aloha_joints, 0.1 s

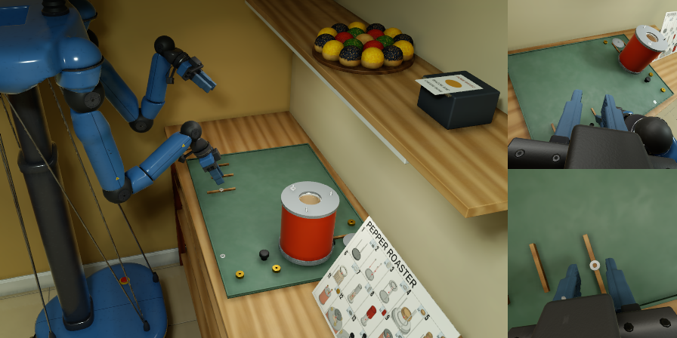R joints -23 2 116 -13 -97 28, 494 -97 72, 41 -7 -91, -17 -99 0, 36. L joints -7 22 143 32 -111 0, 502 53 374, 61 -58 -54, -62 -78 13, 28. Torso joints 716. Base. Camera 158 -1654 1156, 24 80 -55, 96 -28 1
[-0.118, 0.388, 2.496, 0.567, -1.935, -0.004, 0.30, -0.395, 0.040, 2.020, -0.226, -1.685, 0.492, 0.38, 0.716, 0.000, 0.000, 0.000]

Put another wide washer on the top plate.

[-0.118, 0.388, 2.496, 0.567, -1.935, -0.004, 0.30, -0.384, 0.039, 1.975, -0.219, -1.637, 0.484, 0.38, 0.716, 0.000, 0.000, 0.000]
